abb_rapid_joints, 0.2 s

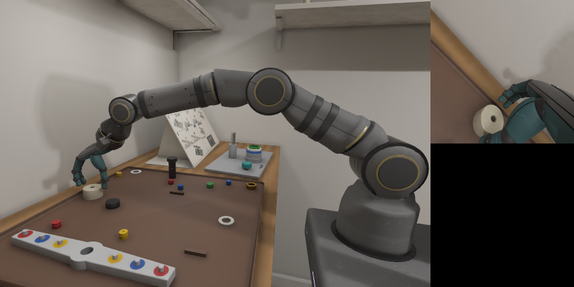R joints -1 54 7 51 -12 39 11, 703 57 41, 0 0 -100, 100 0 0, 56, tips 13 5 105, 20 75 105, 6 73 105. Torso joints 475. Base. Camera 260 514 283, 26 -94 -23, -96 -27 3
MoveAbsJ [-1.3,53.6,7.0,51.3,-12.4,38.7,10.5], vmax, fine, tool0;
g_MoveTo 56.4;
Set_thumb [13.1,4.8,104.5];
Set_index [20.1,74.8,105.0];
Set_middle [5.7,72.8,105.0];
Set_torso [475.2];
Set_base [0.0,0.0,0.0];

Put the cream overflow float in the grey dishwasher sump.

MoveAbsJ [-1.5,54.3,6.7,52.3,-12.5,36.9,10.9], vmax, fine, tool0;
g_MoveTo 46.8;
Set_thumb [13.1,9.8,104.5];
Set_index [20.1,68.8,105.0];
Set_middle [5.7,67.9,105.0];
Set_base [-0.1,0.1,0.0];
